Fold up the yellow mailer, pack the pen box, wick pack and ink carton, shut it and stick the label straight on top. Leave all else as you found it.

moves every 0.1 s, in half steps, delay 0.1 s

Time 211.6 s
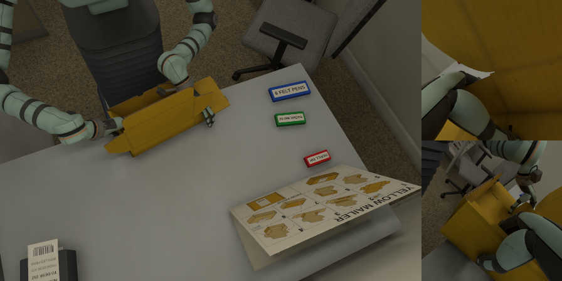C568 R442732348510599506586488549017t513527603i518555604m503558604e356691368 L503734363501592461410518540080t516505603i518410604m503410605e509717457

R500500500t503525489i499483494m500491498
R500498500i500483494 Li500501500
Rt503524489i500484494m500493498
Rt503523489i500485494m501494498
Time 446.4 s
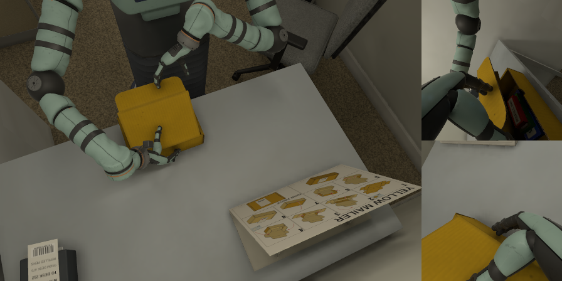C568 R482717336530533590553573456081t514490603i517589604m504590606e402678358 L482695378507594465585513551080t513510603i518415605m503411605e560692416

Rt496505501 L478498496
Rt497505501 L496496500
Rt497506501
Rt497505501
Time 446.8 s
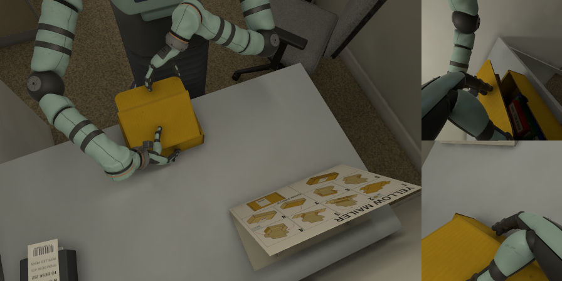C568 R482717336530533590553573456081t513491603i517589604m504590606e402678358 L477696376508594466585512552080t513511603i518415605m503411605e557692414

Rt497504500
hold
Lt499499500
L502496504
hold
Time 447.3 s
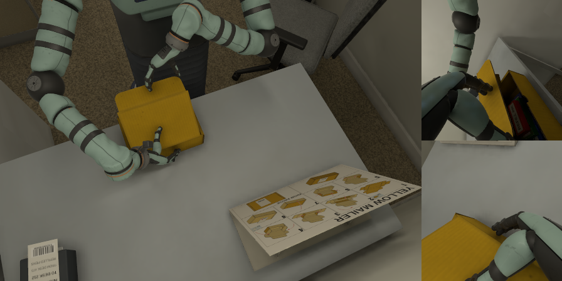C568 R482717336530533590553573456081t513492603i517589604m504590606e402678358 L477696376508594466585512552080t513511603i518414605m503411605e557692414

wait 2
Lt500499500
Lt500498500
Lt500497500
Lt500496501
Rt496503500 Lt500496501
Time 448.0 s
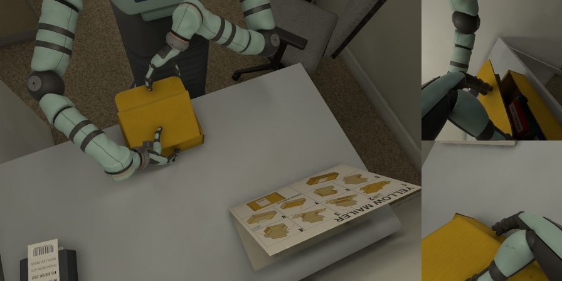C568 R482717336530533590553573456081t513492603i517589604m504590606e402678358 L477696376508594466585512552080t513509603i518414605m503411605e557692414

Li500497499
hold
hold
hold
Lt499497501
hold
hold
hold
Lt499497500
hold
hold
Rt497502500 Lt498497501
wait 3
Lt498496500
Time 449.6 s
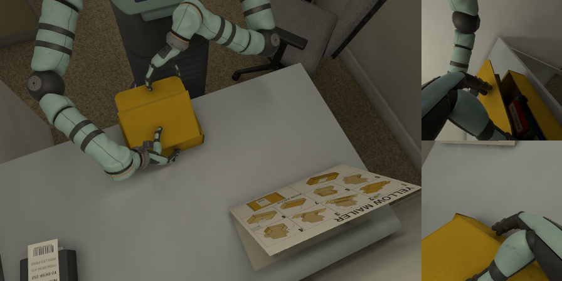C568 R482717336530533590553573456081t513492603i517589604m504590606e402678358 L477696376508594466585512552080t513508603i518412605m503411605e557692414

Lt498497500
hold
Lt499497501
hold
hold
hold
Lt499496500
Lt499497500
hold
Lt498497501
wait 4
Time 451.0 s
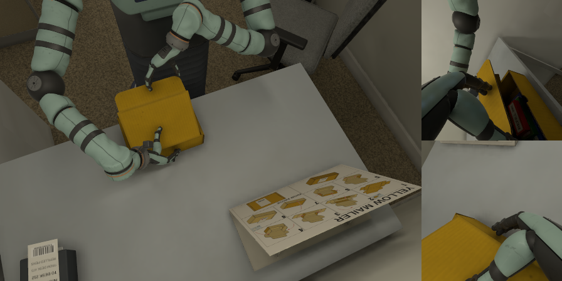C568 R482717336530533590553573456081t513492603i517589604m504590606e402678358 L477696376508594466585512552080t513508603i518412605m503411605e557692414

Lt498497500
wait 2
L502510499500502500500
R500498504 L505524497500504500500
L506528495
R501500506 L506530490
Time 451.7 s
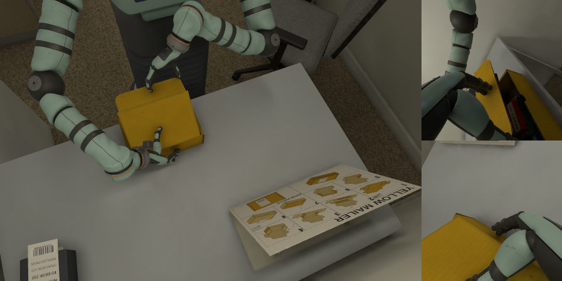C568 R482717336530533590553573456081t513493603i517589604m504590606e402678358 L478699376507594466585512551080t513508603i518412605m504410605e558695417

L508530485
R499498503499502498500t499502500 L511528481t500501501
R499498503m500499499 L510524477t501503501
R498498505m499498500 L512522476t501504500m497500501
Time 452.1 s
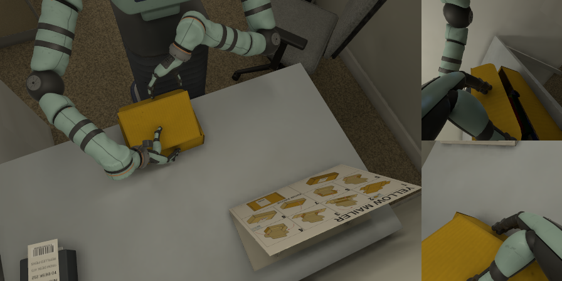C568 R482717336531533589553572455081t512494603i517589604m504591605e401678358 L479704373506594466586512550080t511506603i518412605m506410605e559697419

L510514484m497501501
Rt500500501m498495501 Lm496501501
Rt501499500 Lm496502501
Rt501500500m498494501
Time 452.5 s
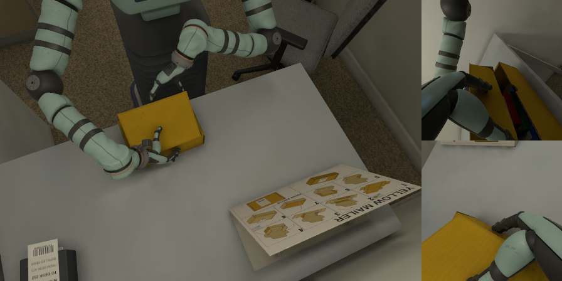C568 R482717337531533589553572455081t512494603i517589604m505593604e401678358 L480707370506594465586513549080t512510603i518412605m506409605e560697421

Rm497493501 Lm495502501
R500498504501500502500 L504500498m495503501
Rt501500500m497492502
hold
